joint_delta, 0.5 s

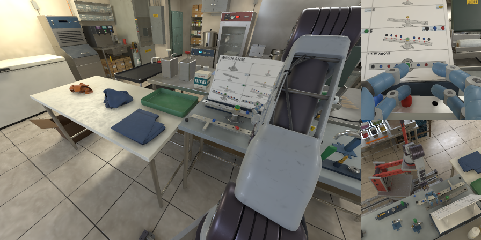R joints 65 44 133 -4 -87 91, 575 -566 990, 50 -87 1, -87 -50 -1, 32, tips 18 -24 146, 18 24 146, -18 23 146, -18 -24 147. Torso joints 403. Base. Head -31 37. Camera 289 145 1388, 69 -41 -60, -52 -86 0

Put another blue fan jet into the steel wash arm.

R515338539501807349495t500502500i500498501m500498501r500502501 B500500500
